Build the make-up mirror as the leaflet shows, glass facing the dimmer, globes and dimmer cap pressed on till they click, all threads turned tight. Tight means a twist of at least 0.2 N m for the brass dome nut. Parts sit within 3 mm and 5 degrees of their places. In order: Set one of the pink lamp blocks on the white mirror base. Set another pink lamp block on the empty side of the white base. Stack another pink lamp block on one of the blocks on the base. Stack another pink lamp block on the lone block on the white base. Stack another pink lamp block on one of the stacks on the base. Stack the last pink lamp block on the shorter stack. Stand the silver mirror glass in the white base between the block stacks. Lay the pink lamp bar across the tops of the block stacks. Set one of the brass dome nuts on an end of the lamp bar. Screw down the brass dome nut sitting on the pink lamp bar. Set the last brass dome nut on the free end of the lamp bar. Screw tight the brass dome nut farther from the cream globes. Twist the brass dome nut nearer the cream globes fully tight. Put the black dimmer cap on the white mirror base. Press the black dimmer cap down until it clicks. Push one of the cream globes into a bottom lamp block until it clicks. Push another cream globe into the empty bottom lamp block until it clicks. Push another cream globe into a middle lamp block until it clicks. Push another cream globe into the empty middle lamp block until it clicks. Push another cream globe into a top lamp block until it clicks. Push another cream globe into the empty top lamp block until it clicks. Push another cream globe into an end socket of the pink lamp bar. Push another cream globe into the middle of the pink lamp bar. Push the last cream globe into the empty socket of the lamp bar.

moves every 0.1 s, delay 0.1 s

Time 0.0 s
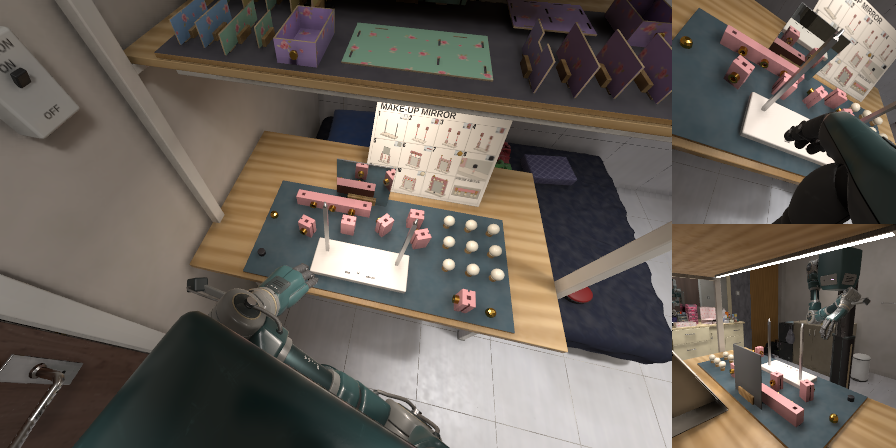C559 R475648293500600499547501588096t515488623i521606624m504606625r487607622l472604602e528633231 E528558

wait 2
R500499503502499500500
R499497508504496500500
R499495513507494499500
R499493517510492499500
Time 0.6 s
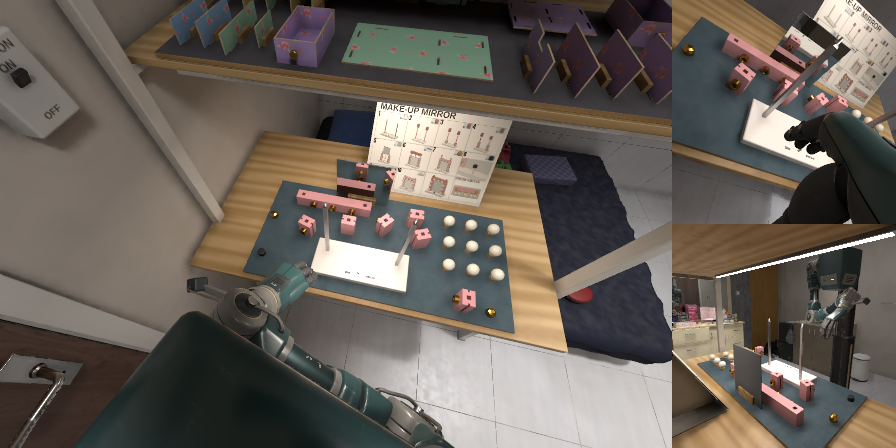C559 R475647297501600505543496590096t515488623i521606624m504606625r487607622l472604602e530633233 E528558

R498490522513489498500
R496487525515486498500
R494484528517484497500e525494522
R493481529519481496500e529492525
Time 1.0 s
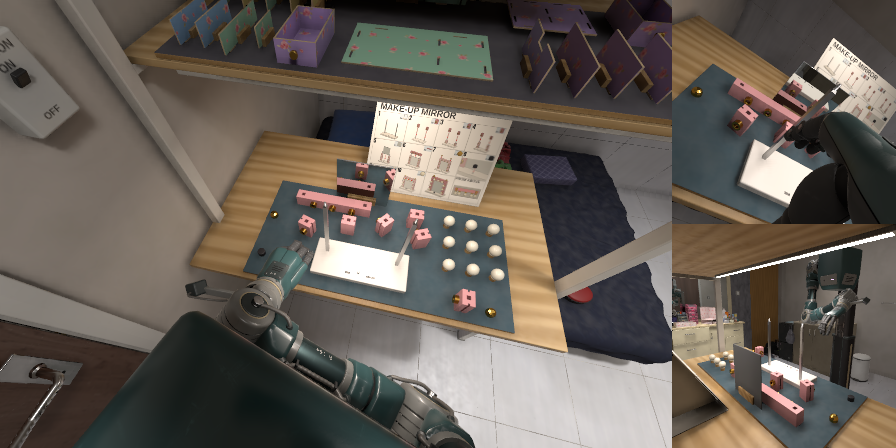C559 R474643306501597522528478594096t515488623i521606624m504606625r487607622l472604602e535632237 E528558

R491479528520478495500e531490526
R489477525521476494500e533488526
R487474522522474493500e535483527
R486474518523472492500e537479528
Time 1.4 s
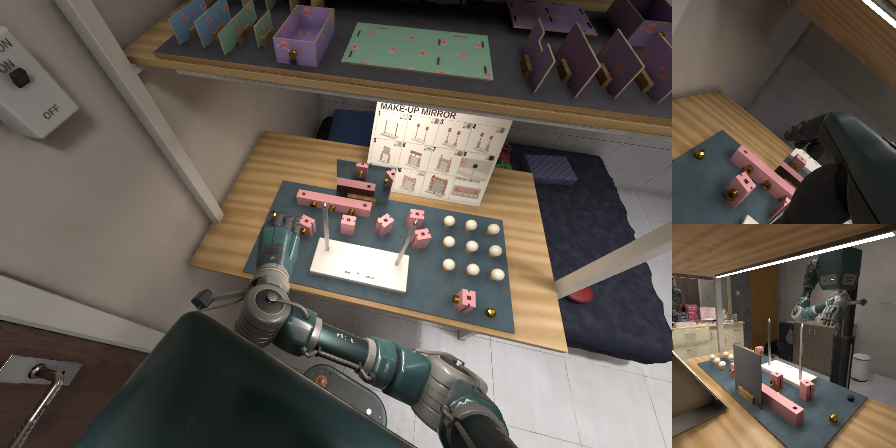C559 R470633319497587549495451587096t515488623i521606624m504606625r487607622l472604602e548628248 E528558

R485475512523470490500e539475529
R486477505522469488500e540471528
R487480499521468486500e540466527
R490485493520466485500e541461525
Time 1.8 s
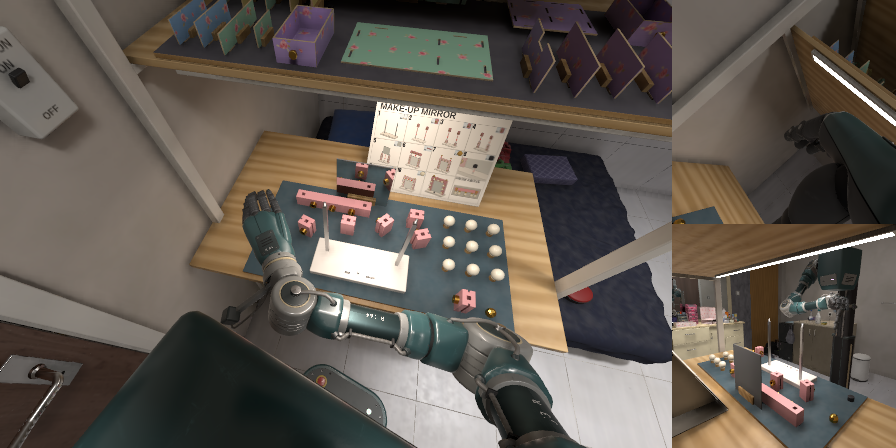C559 R464623324482569570454431556096t515488623i521606624m504606625r487607622l472604602e563618260 E528558

R495490487519466484500e541456523
R501496483517466482500
R508500479515466481500
R515504476513467480500
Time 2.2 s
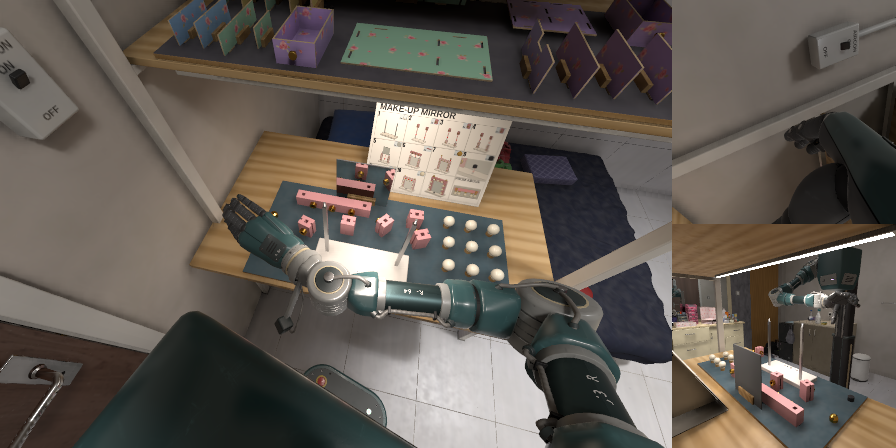C559 R462619319462556573421439506096t515488623i521606624m504606625r487607622l472604602e579600270 E528558

R523507475511468480500
R529508475509469480500
R536508475507470480500
R542507475505472479500
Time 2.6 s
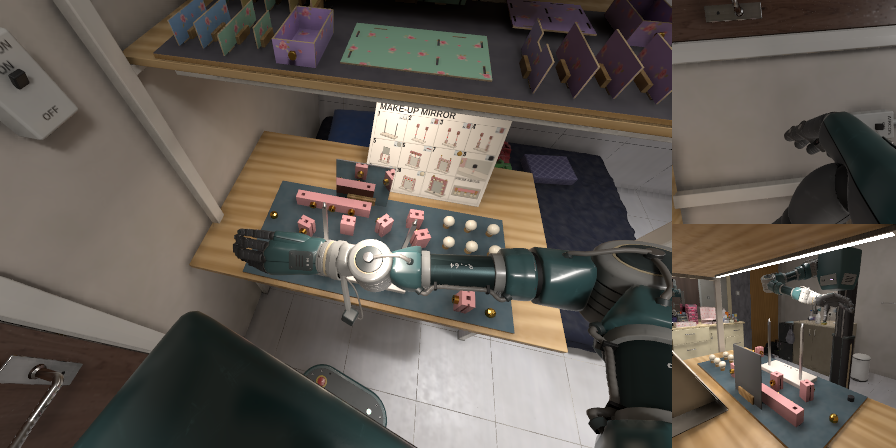C559 R472622309447558561415465460096t515488623i521606624m504606625r487607622l472604602e592578274 E528558

R547505476503474480500
R549502478502477481500
R549499479500479482500
R549497480499481482500
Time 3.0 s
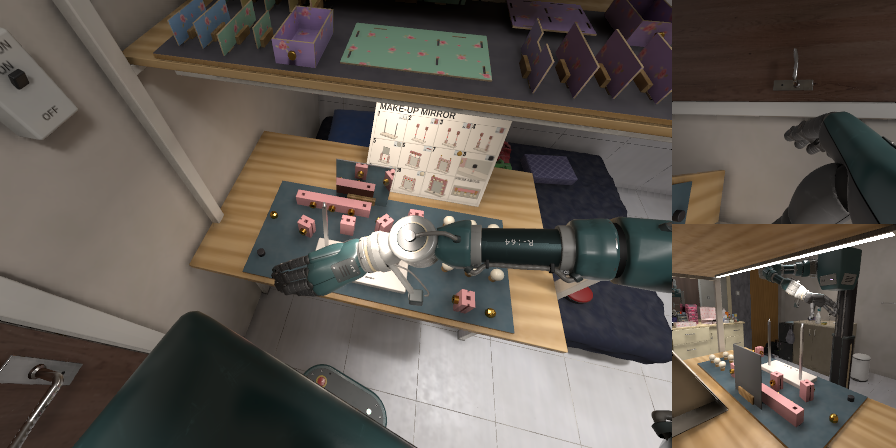C559 R492624299445570545429490430096t515488623i521606624m504606625r487607622l472604602e601557271 E528558

R547494481498483484500e507459488
R544491483497485486500e506462487
R540490484497487487500
R536490485497489488500
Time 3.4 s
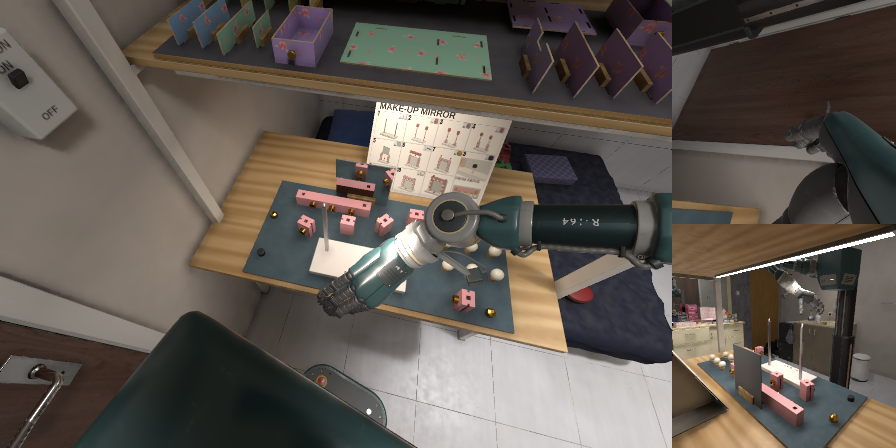C559 R514621290453583530449502414096t515488623i521606624m504606625r487607622l472604602e606536264 E528558

R531490487497491490500
R525490489497492492500
R519492492497494494500e501485492
R514494494498496495500
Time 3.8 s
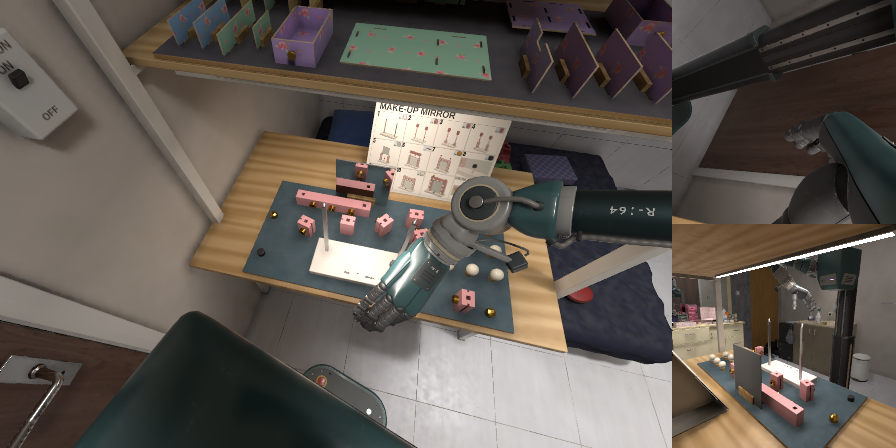C559 R526617285460589521459504409096t515488623i521606624m504606625r487607622l472604602e607528259 E528558

R508496496
hold
hold
R499500500
